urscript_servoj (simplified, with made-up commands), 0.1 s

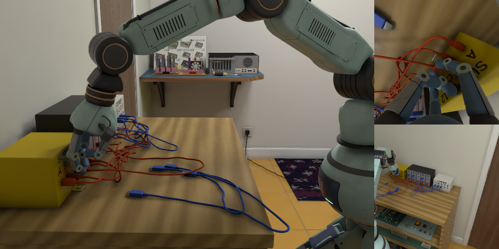R joints -22 43 62 -13 50 28, 642 234 871, 29 0 -96, 96 1 29, 18, tips 0 28 101, 11 -1 143, -12 -1 143. Torso joints 185. Base. Camera 405 944 1160, 2 -96 -26, -100 -2 -1
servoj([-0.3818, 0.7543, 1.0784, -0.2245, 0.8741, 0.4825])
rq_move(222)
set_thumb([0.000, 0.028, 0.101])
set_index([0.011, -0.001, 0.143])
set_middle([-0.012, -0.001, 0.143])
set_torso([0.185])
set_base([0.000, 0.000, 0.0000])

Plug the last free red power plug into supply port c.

servoj([-0.3889, 0.7369, 1.1309, -0.2796, 0.7931, 0.5310])
rq_move(248)
set_index([-0.006, -0.001, 0.134])
set_middle([0.006, 0.000, 0.135])
set_base([0.000, 0.000, 0.0001])
